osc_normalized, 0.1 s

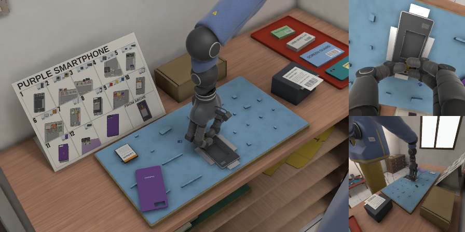R 638 -7 42, 0 -1 -100, -8 100 -1, 2, tips 0 -14 159, 15 8 159, -15 13 161. Camera -46 645 1034, 58 -45 -68, -67 -74 -8

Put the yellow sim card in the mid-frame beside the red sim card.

[-0.002, 0.001, -0.007, 0.000, 0.000, 0.000, 1.00, 0.000, 0.000, 0.000, 0.000, 0.000, 0.000, 0.000, 0.000, 0.000]
